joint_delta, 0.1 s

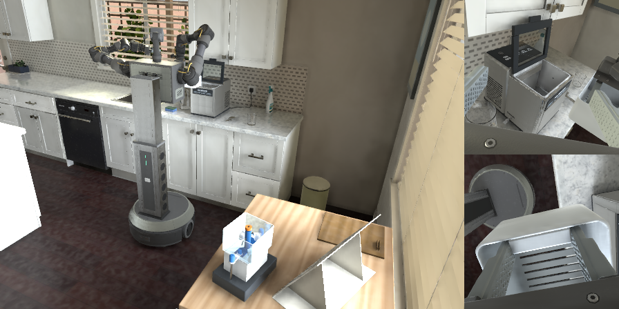R joints 139 5 -106 113 -51 37 -62, 385 12 462, 0 11 -99, 100 0 0, 59. L joints 140 78 -113 130 -22 16 -68, 465 239 615, 51 -84 -21, -86 -52 0, 110. Torso joints 888. Base. Camera -2035 -1338 1016, 86 30 -42, 35 -94 4

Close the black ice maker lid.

R492503473467493507455486 L498497499498502499499500 B500500500
